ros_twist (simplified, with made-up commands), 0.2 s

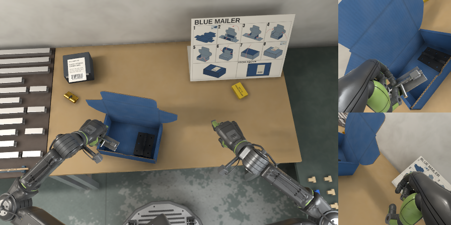R 424 -238 184, 28 13 -95, 86 41 31, 15, tips 17 26 107, 17 68 108, 6 43 74, -10 40 66, -21 39 60. L 450 204 134, 0 0 -100, -84 54 0, 0, tips 18 -35 106, 19 -53 108, 7 -45 63, -10 -42 56, -22 -42 51. Base. Camera 108 -43 1290, 35 -2 -94, -5 -100 0

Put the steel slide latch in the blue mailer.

right_twist: {linear: {x: 0.002, y: -0.002, z: -0.001}, angular: {x: 0.00, y: 0.00, z: 0.00}}
right_gripper: {position: 0.015}
right_thumb: {thumb_x: 0.000, thumb_y: 0.000, thumb_z: 0.000}
right_index: {index_x: 0.000, index_y: 0.000, index_z: 0.000}
right_middle: {middle_x: 0.000, middle_y: 0.000, middle_z: 0.000}
right_ring: {ring_x: 0.000, ring_y: 0.000, ring_z: 0.000}
right_little: {little_x: 0.000, little_y: 0.000, little_z: 0.000}
left_twist: {linear: {x: 0.014, y: -0.216, z: -0.034}, angular: {x: -0.01, y: 0.00, z: 1.07}}
left_gripper: {position: 0.000}
left_thumb: {thumb_x: 0.000, thumb_y: 0.000, thumb_z: 0.000}
left_index: {index_x: 0.000, index_y: 0.000, index_z: 0.000}
left_middle: {middle_x: 0.000, middle_y: 0.000, middle_z: 0.000}
left_ring: {ring_x: 0.000, ring_y: 0.000, ring_z: 0.000}
left_little: {little_x: 0.000, little_y: 0.000, little_z: 0.000}
cmd_vel: {linear: {x: 0.000, y: 0.000}, angular: {z: 0.00}}
